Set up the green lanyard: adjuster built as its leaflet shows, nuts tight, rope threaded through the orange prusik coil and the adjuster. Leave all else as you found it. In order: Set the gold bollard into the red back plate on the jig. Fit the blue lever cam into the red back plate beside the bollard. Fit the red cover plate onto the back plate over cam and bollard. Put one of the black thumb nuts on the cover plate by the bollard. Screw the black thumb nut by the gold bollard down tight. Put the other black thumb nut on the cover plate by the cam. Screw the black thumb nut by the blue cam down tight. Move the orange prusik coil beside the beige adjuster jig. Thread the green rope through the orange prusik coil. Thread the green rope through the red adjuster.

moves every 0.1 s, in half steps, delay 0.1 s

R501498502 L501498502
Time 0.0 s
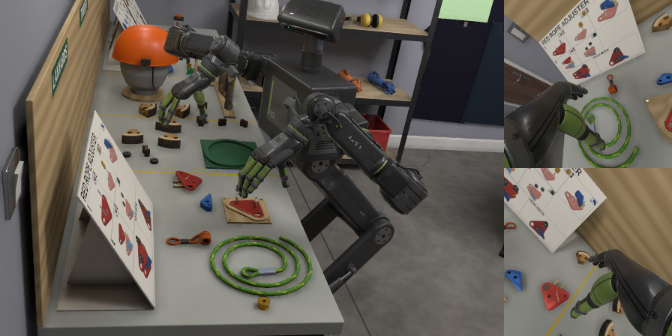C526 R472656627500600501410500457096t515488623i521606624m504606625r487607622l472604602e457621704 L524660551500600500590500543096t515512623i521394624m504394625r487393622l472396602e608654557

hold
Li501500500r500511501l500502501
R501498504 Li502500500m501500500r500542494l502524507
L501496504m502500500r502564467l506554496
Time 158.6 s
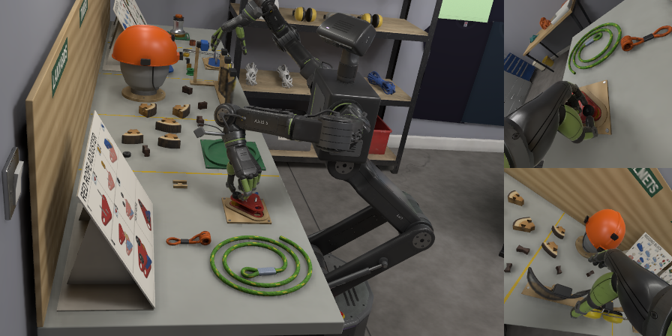C526 R495646791500600500400500500096t515488623i521606624m504606625r487607622l472604602e550641847 L512696600500600499445500583012t518472606i517433608m507457574r490460566l479461559e569640597

Lt500498500i500499500
Lt500497500
Lt500497500
Lt500501500i500501500
Lt500494496i501509496m500500499r500499499l500500499
Lt502485492i503517492m500500497r500500497l500500497
Lt502479488i504521488
Lt503479489i504519489m500500497r500500497
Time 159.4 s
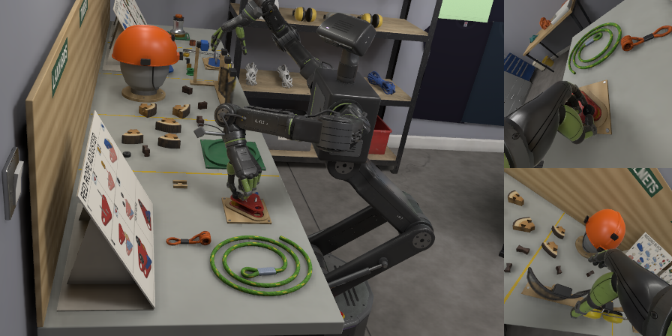C526 R495646791500600500400500500096t515488623i521606624m504606625r487607622l472604602e550641847 L512696601500600499445500583009t518469606i518434607m507457572r490460564l479461558e569640597

Lt503478489i504520489m500500497r500500497l501499498
Lm500500497l501499498
Lt504479488m500500497r500500497l501499498
L500500500500504500500m500500497r500500497l500500498
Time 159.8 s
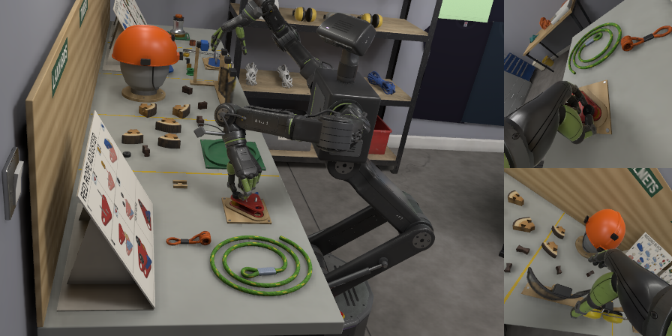C526 R495646791500600500400500500096t515488623i521606624m504606625r487607622l472604602e550641847 L512696601500600499445500583008t517469606i517434608m507457568r491460561l479460555e569640597

L502500501500520500500
L503500500500536500500m500500497r499499498l500500498
L501500498500546500500
L501500498500548500500
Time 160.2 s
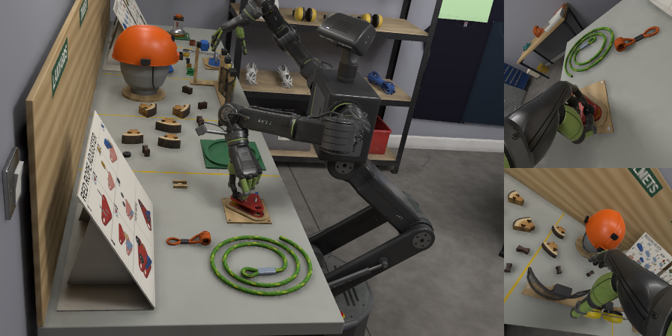C526 R495646791500600500400500500096t515488623i521606624m504606625r487607622l472604602e550641847 L512696601500600500461500592008t518469606i517434608m507457565r490460558l479460553e573641595

L501500498502546501500m500499499r500499499l500499499
L501502498500546500500
L500502497500548500500
L500502497500548500500t502479488m500499499r500499499l500499499
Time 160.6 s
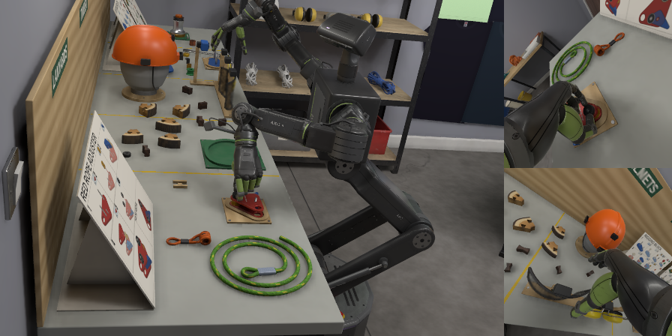C526 R495646791500600500400500500096t515488623i521606624m504606625r487607622l472604602e550641847 L512696601500600500495500600009t518468606i517434608m507456563r490459557l478459552e581646592

L500502497502546501500
L500502497500542500500
L500502497500528500500
hold
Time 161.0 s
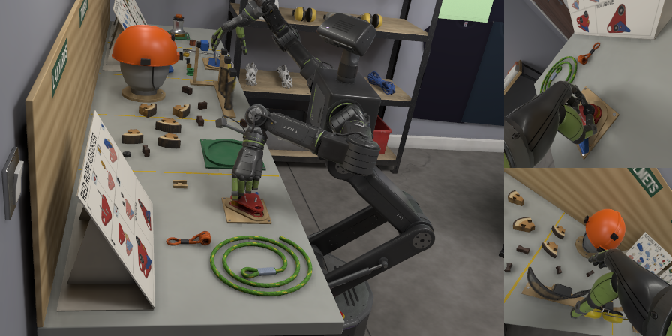C526 R495646791500600500400500500096t515488623i521606624m504606625r487607622l472604602e550641847 L512695600500600500527500596009t518468606i517434608m507455563r490458556l478458551e588652590

hold
hold
hold
L500502500500502500500
L501502498500518500500
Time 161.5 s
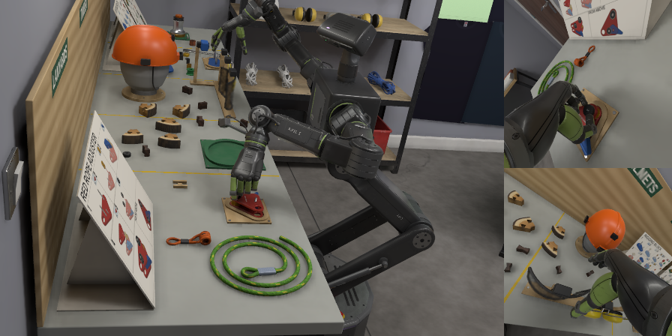C526 R495646791500600500400500500096t515488623i521606624m504606625r487607622l472604602e550641847 L512695600500600499530500595009t518468606i517434608m507455563r490458556l478458551e589652590

L501502498500534500500
L500502497502542501500
L500502497502546501500
L500502497500546500500
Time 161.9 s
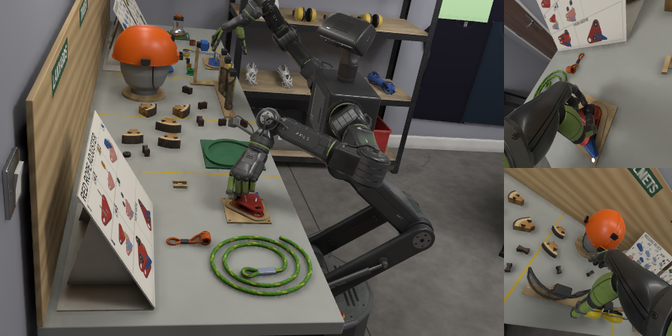C526 R495646791500600500400500500096t515488623i521606624m504606625r487607622l472604602e550641847 L512695600500600500556500583009t518468606i517434608m507455563r490458556l478458551e596659590

L500502497500546500500
L500502497500546500500
L500502497502546501500
L500502497502544501500
